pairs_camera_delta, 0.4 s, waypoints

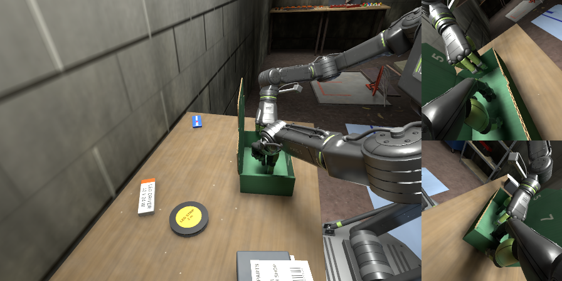R 218 -6 888, 3 82 58, -17 57 -80, 4, tips 14 37 123, 22 56 124, 5 57 121, -10 44 55, -22 42 51. L 194 90 803, 4 83 56, 0 56 -83, 41, tips 15 -15 125, 24 -71 125, 6 -72 125, -10 -40 66, -21 -39 60. Base. Camera 1356, -6 -82 -56

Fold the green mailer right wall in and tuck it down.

R: position x=+0 y=+15 z=+8 rotation rx=-0.9 ry=+1.0 rz=-1.1 grip=-4 thumb thumb_x=+3 thumb_y=+23 thumb_z=-10 index index_x=-1 index_y=-6 index_z=-3 middle middle_x=+0 middle_y=-3 middle_z=+0 ring ring_x=+0 ring_y=-1 ring_z=+1 little little_x=+1 little_y=-1 little_z=+1 | L: position x=+4 y=+12 z=+8 rotation rx=+0.9 ry=+0.5 rz=-0.2 grip=-23 thumb thumb_x=+1 thumb_y=-23 thumb_z=-4 index index_x=+0 index_y=+0 index_z=+0 middle middle_x=+0 middle_y=+0 middle_z=+0 ring ring_x=+0 ring_y=+0 ring_z=+0 little little_x=+0 little_y=+0 little_z=+0 | base forward=+0 left=+0 turn_left=+0.0
